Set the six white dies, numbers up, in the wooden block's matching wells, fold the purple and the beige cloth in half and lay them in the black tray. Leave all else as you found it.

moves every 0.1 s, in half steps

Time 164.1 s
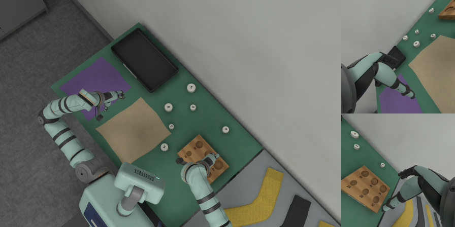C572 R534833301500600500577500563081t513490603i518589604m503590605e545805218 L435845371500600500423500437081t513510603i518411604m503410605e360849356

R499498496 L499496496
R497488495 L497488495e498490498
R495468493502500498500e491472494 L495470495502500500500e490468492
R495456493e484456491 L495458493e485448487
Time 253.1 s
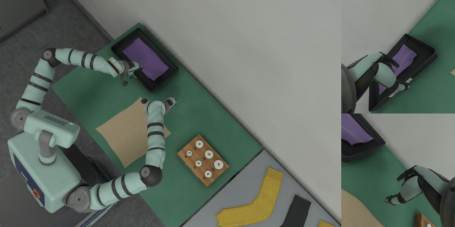C572 R499871373499600500576501565036t513506605i513573606m505536562e478816283 L456871418500600500424499435036t513494605i513427605m505463562e364829418

B485455500
B488464500
B491475500
B495486500
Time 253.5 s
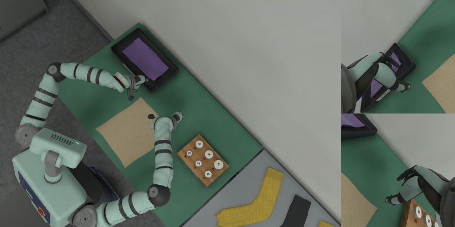C572 R505871356499600500576501565036t513506605i513573606m505536562e485816267 L463871402499600500424500435036t513494605i513427605m505463562e370829402

hold
hold
hold
hold
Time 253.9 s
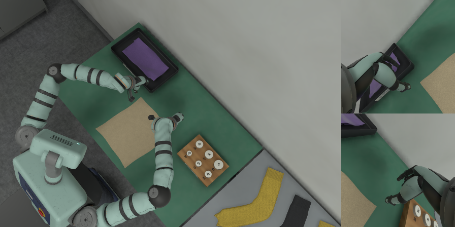C572 R505871356499600500576501566036t513506605i513573606m505536562e485816266 L463872402500600499424499435036t513494605i513427605m505463562e371829401

hold
R481496485 L483496477
R462498473500502500500 L465498458500502500500
R443496460 L451496438
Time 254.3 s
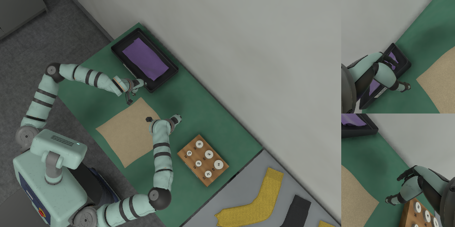C572 R502871353500600500576500565036t513506605i513573606m505536562e485814263 L459871397500600500424500435036t513494605i513427605m505463562e368828401

R429496451500502500500 L440496422500504500500
R422498446500504500500 L436496415500504500500
R422500446 L436500415500504502500
R422498446498502500500 L442512424
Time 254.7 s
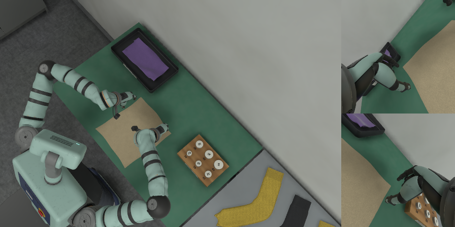C572 R486871342500600501577499564036t513506605i513573606m505536562e485810255 L446871380501600501422501437036t513494605i513427605m505463562e363824402

R424500448 L450526434498502502500
R432516454498502502500 L468534460
R446532464498504502500 L486536482
R469538480 L497522495
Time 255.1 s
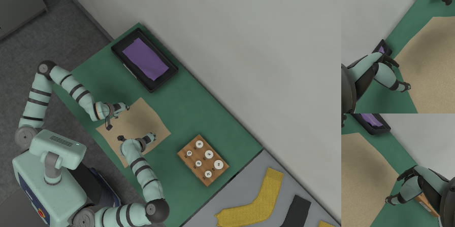C572 R471875332500600501578499562036t513506605i513573606m505536562e484808253 L439879371500600500422500438036t513494605i513427605m505463562e363825402

R488532492
R495516497 L498498498
hold
hold
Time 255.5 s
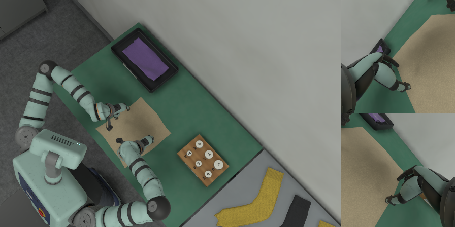C572 R470880332500600500579500562036t513506605i513573606m505536562e485810254 L439880370500600500422500438036t513494605i513427605m505463562e363825402

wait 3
R500498498
hold
R500498498
hold
hold
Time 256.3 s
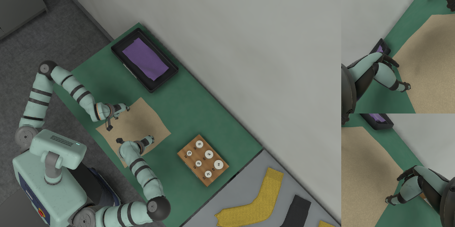C572 R470880331500600500579500562036t513506605i513573606m505536562e485810254 L439880370500600500422500438036t513494605i513427605m505463562e363825402

R498514500 L500514500
R498530500 L500530500
R500532500 L500534502
R500528500 L500530500500502500500
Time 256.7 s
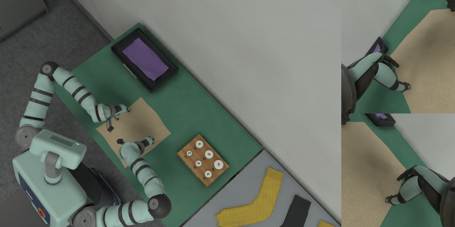C572 R470886332500600500579500562036t513506605i513573606m505536562e486813257 L440885371499600500422500438036t513494605i513427605m505463562e364829403

R498514500 L500516498
R498502498
hold
hold
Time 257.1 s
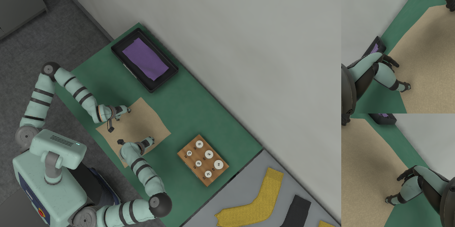C572 R470888332500600500579500562036t513506605i513573606m505536562e486814257 L440888371500600500421500439036t513494605i513427605m505463562e364830403

hold
R500500498 L498500498
R498504498 L498500498
R498504498 L498500498
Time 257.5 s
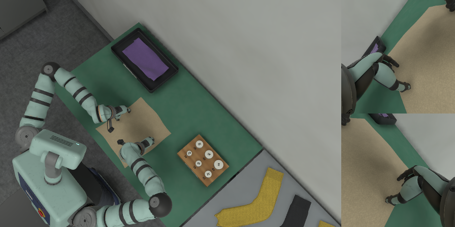C572 R470888332500600500579500562036t513507605i513573606m505536562e487814258 L440888371500600500421500439036t513494605i513427605m505463562e364830403

R500506498t500506500i500494500m500500499 L500502498
Rt501511499i501488499m500500497 L500502500
R500504498t501513499i501486499 Li500501500
Ri501488499m500500497 Lt501501500
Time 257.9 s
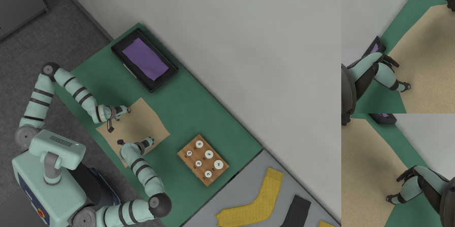C572 R470888332500600500579500562028t513511605i513567605m505536560e487814258 L440888371500600500421500439036t512494605i513427605m505463562e364830403

Rm500500497
Rt500507499
R500504500t500506500i500497500m500500497
Rt500504500i500498500m500501498
Rt500507500i500496500m500501500 Lt501497500i500505500
Rt501512499i501491499 Lt500495500i500506500
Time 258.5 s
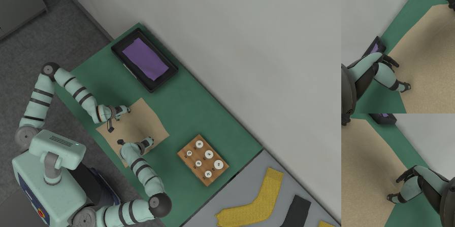C572 R470888332500600500579500562026t513512605i513564605m505537556e487814258 L440888371500600500421500439036t512494604i513427605m505463562e364831403

Rt501517497i501486497m500500499
Rt501518497i501486497m500500498
Rt501518497i501490498 Li500505500
Rt501516497i500494499m500500498 Li500505500
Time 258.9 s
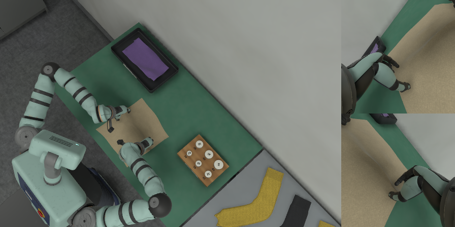C572 R470888332499600500579501562010t513521604i514550602m505537555e487814258 L440888371500600500421500439034t512493604i513429605m505463562e364831403

Ri500495499 Lt501500500
Rt501513497i500495499 Li500505500
Rt501511497i501496499m500501499
Rt501510498i501496500 L498504498i500505500
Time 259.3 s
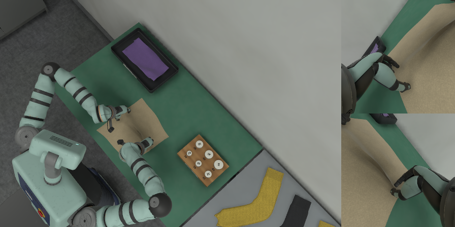C572 R470888332499600500579501562000t513529602i514546602m505537553e487814258 L440888371500600500421500439035t513494604i512430605m505463562e364831403

Ri501496499 Lt500499500i500501500
Rt501509498i501495499 Lt501493500i501507500m500500499
Rt501510497i501494498 Lt501487499i501513499m500500497
Lt501483498i502517498
Rt500511497i500493498 Lt501484498i502517498m500500497
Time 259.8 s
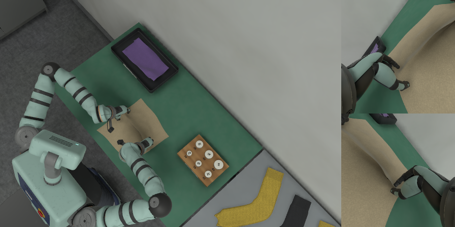C572 R470888332500600500578500562000t514530603i515545603m505538553e487814258 L440888371500600500421500439029t513489604i513433605m505463560e364831403

Lt501486498i502515497m500500497
Lt501489498i501513497
Rt501513496i501492497 Lt500492499i501512498m500500497
Lt500493499i500509499
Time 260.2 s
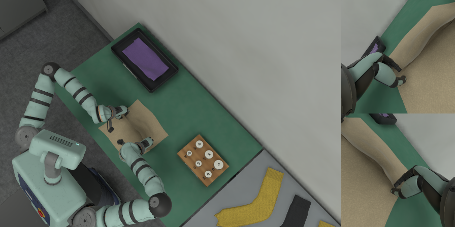C572 R470888332500600500578500562000t513530604i514545603m505538553e487814258 L439889371500600500421500439004t514474602i514451602m505463557e364831404

L500500500t500493499i500506499m500500498
L500498500t500492498i500505499m500500498
L502498500t501492498i501505499
Lt500493499i501506499m500499498
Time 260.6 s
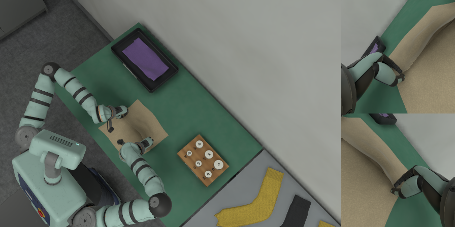C572 R470888332500600500578500562000t513530604i514545603m505538553e487814258 L440888371500600500421500439000t513469602i514454602m506463554e365831403

hold
Lt500493499i501507498
Lt500492497i501508497
Lt500492497i501509497
Lt500492497
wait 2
R500502500 L498500498t501491497i502510496
R500500500 L498498498
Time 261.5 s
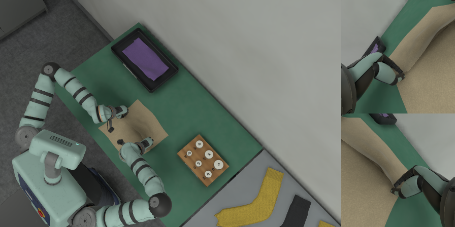C572 R470888332500600500578500562000t513530604i514545603m505538553e487814258 L440888371500600500421500439000t514468603i514455604m506462553e365830403

R502498500 L498496500
R500494498 L498492498t500491497
R500488498 L498488498
R498480498t502511496i502491496 L498478498
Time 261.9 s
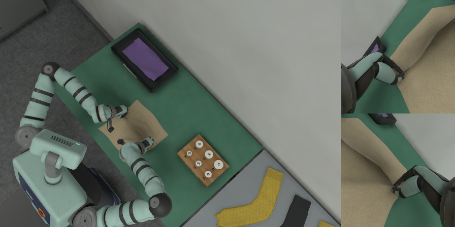C572 R470887332500600500579500562000t512533603i514546604m505538553e486814257 L440887371500600500421500439000t514467603i515455604m506462553e364830403

R498470498 L498466498
R498460498 L498460498
R500456498i501490496 L500458498
R500464498 L500464498t500490497
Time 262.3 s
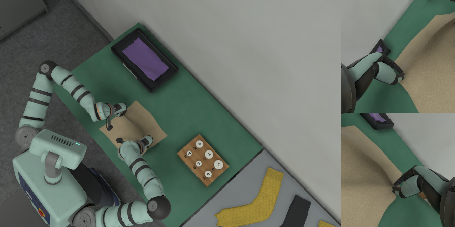C572 R470880332500600500579500562000t513534603i514546604m505538553e485810254 L440879371500600500421500439000t514467603i515455604m506462553e363825403

R498474500 L500474498
R498486500 L500486498
Li501511496
R500496498 Lt500490496
